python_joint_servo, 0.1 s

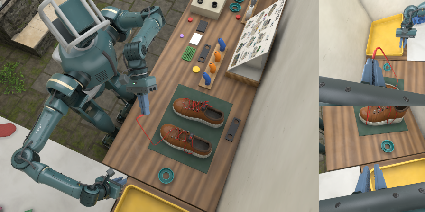R joints 104 89 -103 92 -56 77 -95, 421 -432 205, 22 54 -81, 97 -1 26, 12. L joints 126 -7 -74 62 -83 68 -24, 454 -218 547, 45 -62 -64, -81 1 -59, 2. Torso joints 396. Base. Camera 676 -530 1392, -20 38 -90, 90 43 -2
right.servo_j([1.813, 1.555, -1.795, 1.599, -0.985, 1.338, -1.660])
right.gripper.move(0.012)
left.servo_j([2.190, -0.115, -1.296, 1.083, -1.441, 1.191, -0.422])
left.gripper.move(0.002)
torso.move(0.396)
base.move(0.000, 0.000, 0.000)

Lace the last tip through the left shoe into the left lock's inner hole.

left.servo_j([2.107, -0.088, -1.345, 1.202, -1.464, 1.148, -0.325])
left.gripper.move(0.000)
